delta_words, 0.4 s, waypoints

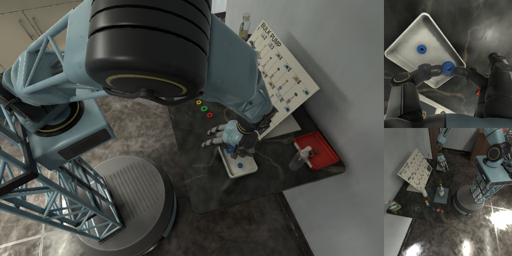R 118 774 406, -16 98 7, -90 -17 41, 22, tips 0 -24 158, 30 100 175, 0 22 159, -30 101 174. Camera 1551, -3 83 55, 100 4 0

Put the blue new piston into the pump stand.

R left 24 up 61 away 49 tipnear 2 cw 10 close 15t500504498i500500500m500496498r500497502
